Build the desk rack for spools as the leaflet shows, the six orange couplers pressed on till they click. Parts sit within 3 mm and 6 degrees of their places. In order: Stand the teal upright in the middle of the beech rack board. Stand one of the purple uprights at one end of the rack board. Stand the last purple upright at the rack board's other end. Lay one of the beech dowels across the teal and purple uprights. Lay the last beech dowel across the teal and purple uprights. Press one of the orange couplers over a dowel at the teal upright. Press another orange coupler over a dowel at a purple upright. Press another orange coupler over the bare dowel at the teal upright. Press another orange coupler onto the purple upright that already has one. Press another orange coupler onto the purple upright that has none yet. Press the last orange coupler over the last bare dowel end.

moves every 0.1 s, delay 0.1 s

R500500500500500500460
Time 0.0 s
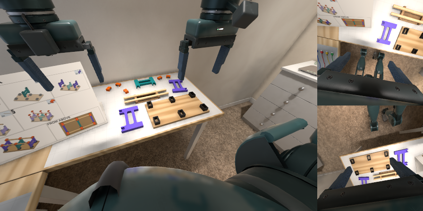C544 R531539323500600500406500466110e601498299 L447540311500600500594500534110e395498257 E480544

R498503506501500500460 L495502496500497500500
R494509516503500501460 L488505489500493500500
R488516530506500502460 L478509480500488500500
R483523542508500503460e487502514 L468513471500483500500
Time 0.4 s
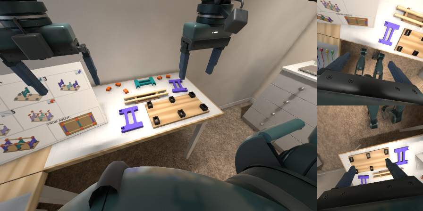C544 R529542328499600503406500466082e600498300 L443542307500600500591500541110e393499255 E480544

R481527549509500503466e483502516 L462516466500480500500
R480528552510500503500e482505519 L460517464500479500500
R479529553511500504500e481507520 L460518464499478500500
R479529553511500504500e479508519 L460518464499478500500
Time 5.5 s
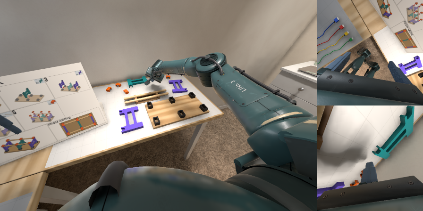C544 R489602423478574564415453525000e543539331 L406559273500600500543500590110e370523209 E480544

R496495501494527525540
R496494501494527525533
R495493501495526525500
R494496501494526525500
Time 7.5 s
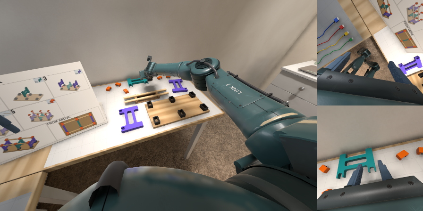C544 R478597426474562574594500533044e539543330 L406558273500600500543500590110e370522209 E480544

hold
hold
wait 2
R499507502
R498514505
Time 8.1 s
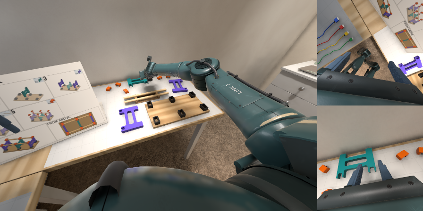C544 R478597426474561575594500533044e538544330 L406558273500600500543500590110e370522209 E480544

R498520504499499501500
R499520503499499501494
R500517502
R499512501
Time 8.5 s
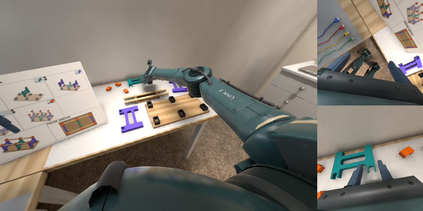C544 R477605427473562574594501534042e534550328 L406558273500600500543500590110e370522209 E480544

R500506500
R500502500
R500500500
R499500500500500500462
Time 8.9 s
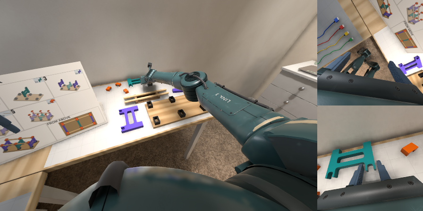C544 R477608428473562574594501534038e532553327 L406558273500600500543500590110e370522209 E480544

R500500500
hold
hold
hold
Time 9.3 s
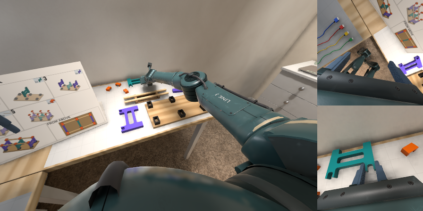C544 R477608427473562574594501534027e532553327 L406558273500600500543500590110e370522209 E480544

hold
R503492496499501502500
R508483490496502505500
R515478480490505511500e545466510
R521478469483508517500e555466508
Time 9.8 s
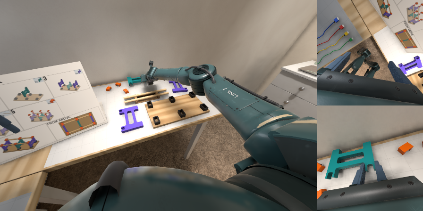C544 R479603424471564572595507531027e538548330 L406558273500600500543500590110e370522209 E480544

R525478461478510520500e562471500
R528476456475512521500e563479495
R529477454474513520500e559484490
R529476453473514520500e555486486
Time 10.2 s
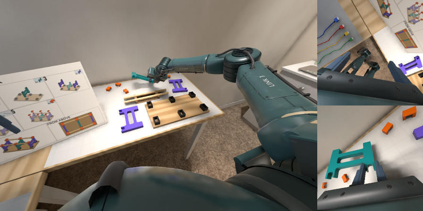C544 R491594407461575554591541508027e564535331 L406559273500600500543500590110e370523209 E480544

R529478453472515518500
R530478454471515515500
R530479453470516513500
R530478452470516512500
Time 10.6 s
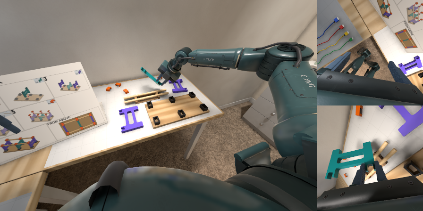C544 R506583384451582528573557461027e590531321 L406559273500600500543500590110e370523209 E480544

R531479452469516510500
R531480452469516508500
R532482451468516506500
R533483451468516504500
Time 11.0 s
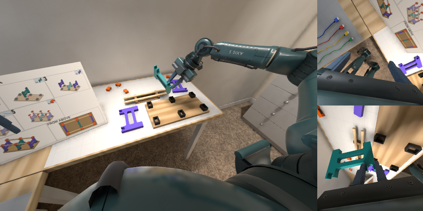C544 R520575362445583503552537423027e605531311 L406559273500600500543500590110e370523209 E480544

R532490452469516502500
R530499454470515500500
R521509468479509500500
R510516486490504500500
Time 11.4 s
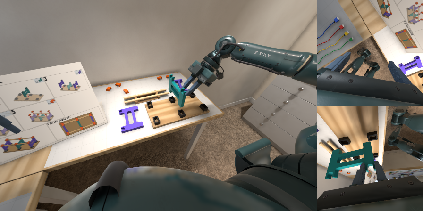C544 R532575344442579481534503406027e615534301 L406559273500600500543500590110e370523209 E480544

R502513496
R500505499
R500501500
hold
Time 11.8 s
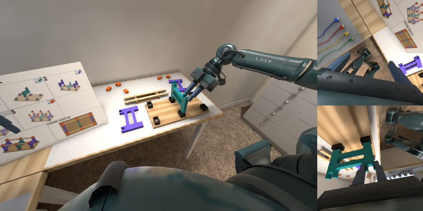C544 R532578343442579480533500406027e615535300 L406559273500600500543500590110e370523209 E480544

hold
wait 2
R499503500501500501500
R499507501
R499509501
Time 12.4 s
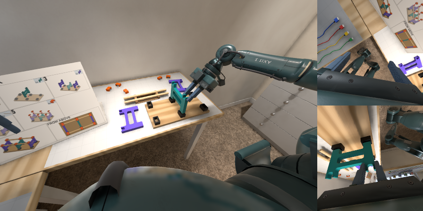C544 R532580343441579480533501406027e616536300 L406559273500600500543500590110e370523209 E480544

R499508500500500501500
hold
hold
hold
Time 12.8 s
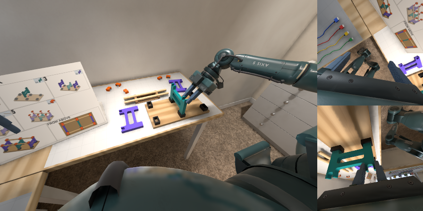C544 R532582343441578480533501406027e616536300 L406559273500600500543500590110e370523209 E480544

hold
R500503500e499496500
R500507500e499497501
R500508500
R500508500
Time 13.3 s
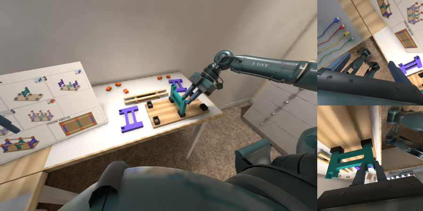C544 R532584343441578480533501406027e615535300 L406558273500600500543500590110e370522209 E480544

hold
hold
R500501500500500500512
hold
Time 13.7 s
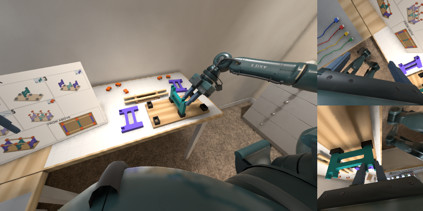C544 R532585343441578480533501406031e615536300 L406559273500600500543500590110e370523209 E480544

hold
hold
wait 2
R502489498502498499500
R504478494505495496500
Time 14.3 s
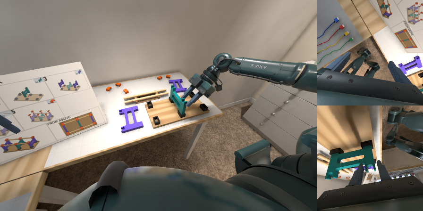C544 R532585343441578480533501406039e615536300 L406559273500600500543500590110e370523209 E480544

R509471488512487490500
R514470482518479485500
R518470477519475482500
R520472474517473480500
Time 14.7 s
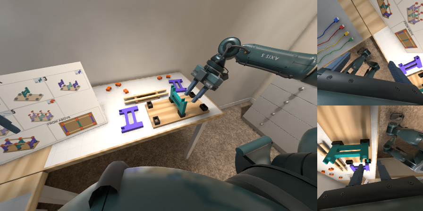C544 R536574338456588485551511415039e617533298 L406559273500600500543500590110e370523209 E480544

R520473473515472479500
R519474475513473479500
R515480480508478483500
R511486486504484488500
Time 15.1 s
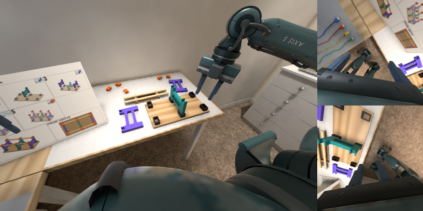C544 R545561326492600498585506448039e615527299 L406559273500600500543500590110e370523209 E480544

R506493493502492494500
hold
hold
hold
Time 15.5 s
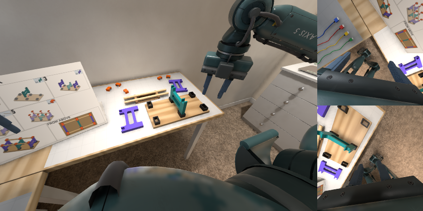C544 R547558323500600501590500457039e615526299 L406559273500600500543500590110e370523209 E480544

B500499499
B502496497
B503491495
B505486492
B506482490
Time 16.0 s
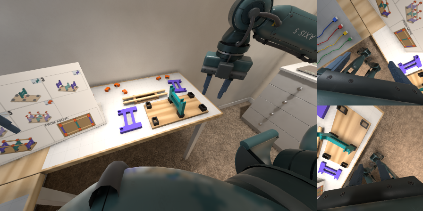C544 R548558323500600500590500457039e615526299 L406559273500600500543500590110e370523209 E481544

B508478487
B509474485
B510470483
B511468481
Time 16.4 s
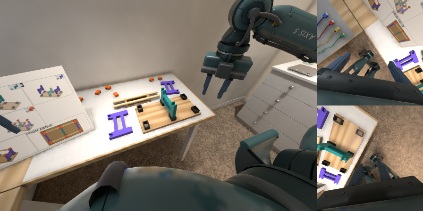C544 R547558323500600500590500457039e615526299 L406559273500600500543500590110e370523209 E481544

B512466480
B512465479
B513463478
B513463478
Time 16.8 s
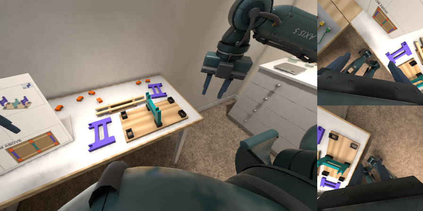C544 R547558323500600500590500457039e617526300 L406559273500600500543500590110e372523212 E480544

B512463479
B512464479
B512465479
B511468481
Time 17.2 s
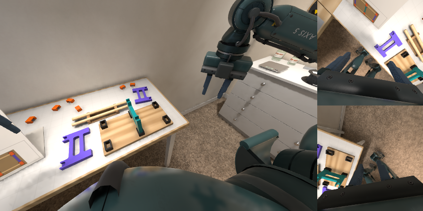C544 R547558323500600500590500457039e617526300 L406559273500600500543500590110e371523212 E480544

B510470483
B509473484
B508477486
B507480488
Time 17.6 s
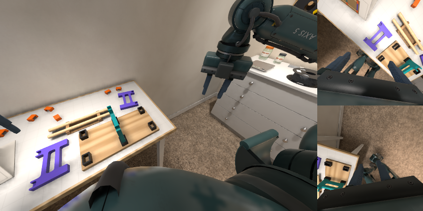C544 R547559323500600500590500457039e616526299 L406559273500600500543500590110e371522211 E480544

B506484491
B504489494
B502494496
hold
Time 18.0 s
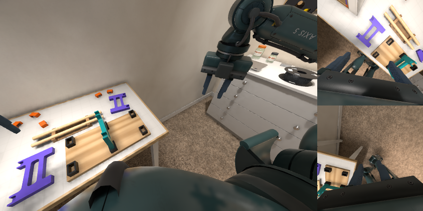C544 R547559323500600500590500457039e615526299 L406559273500600500543500590110e370522209 E480544

hold
hold
hold
hold
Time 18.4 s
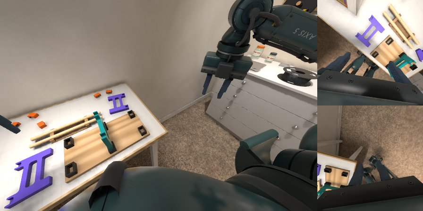C544 R547559323500600500590500457039e615526299 L406559273500600500543500590110e370523209 E480544

E505499
E524494
E555487
E589480
E616474
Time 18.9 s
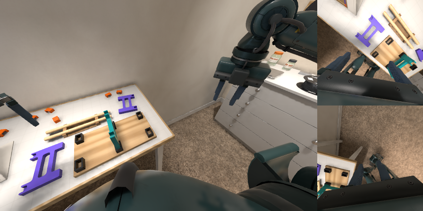C542 R560559316500600500583500445039e623527283 L413559285500600500555500584110e369523227 E488542

E631471
E630471
E614474
E585481
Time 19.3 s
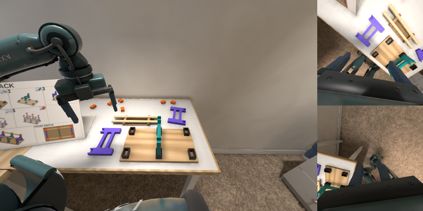C535 R596562272500600500543500410039e633529211 L455562322500600500590500543110e387526295 E520535

hold
hold
hold
hold
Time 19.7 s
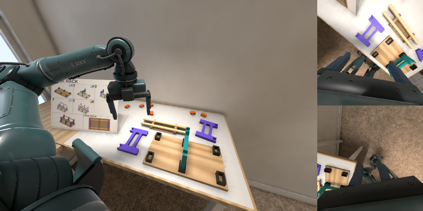C532 R604563249500600500522500402039e626530181 L477563329500600500598500522110e404527319 E533532

hold
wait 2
L495508501498494496460
L489517502496487490460
L483526503493479485460
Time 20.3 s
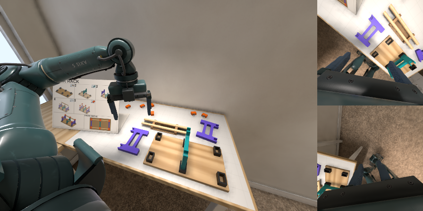C532 R604563249500600500521500402039e626530181 L476565330505600498596496528106e400532316 E533532

L479532503489474482460
L478535504486472482460
L477536504484472482461
L477535504482473483500e481540451
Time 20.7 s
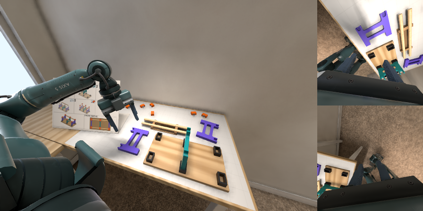C532 R604563249500600500521500402039e626530181 L468577331530595489578482559074e389548302 E533532

L478534504480474483500e489534456
L480535504478476484500e493526463
L481534504478479486500e496518471
L487528503485486491500e499511483
